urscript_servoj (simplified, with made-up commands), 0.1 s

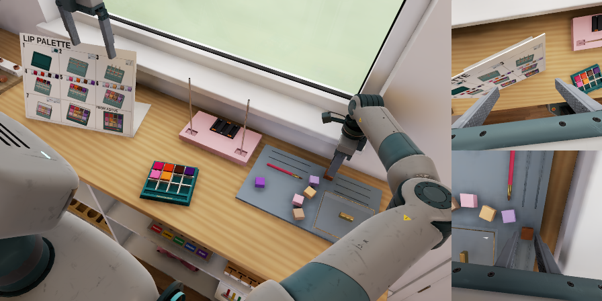R joints 91 35 -100 64 -85 82 -61, 753 -327 60, 0 0 -100, 100 -2 0, 35. L joints 117 57 -97 85 -77 106 -151, 605 457 318, 0 0 -100, 0 -100 0, 128. Torso joints 650. Base. Camera 42 -243 813, 60 26 -76, 45 -89 6
right: servoj([1.5848, 0.6120, -1.7374, 1.1175, -1.4922, 1.4297, -1.0566])
right: rq_move(184)
left: servoj([2.0336, 1.0029, -1.6944, 1.4876, -1.3441, 1.8548, -2.6385])
left: rq_move(0)
set_torso([0.650])
set_base([0.000, 0.000, 0.0000])

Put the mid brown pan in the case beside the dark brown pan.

right: servoj([1.5644, 0.6044, -1.7393, 1.1029, -1.4991, 1.4122, -1.0780])
set_base([0.000, 0.000, 0.0002])
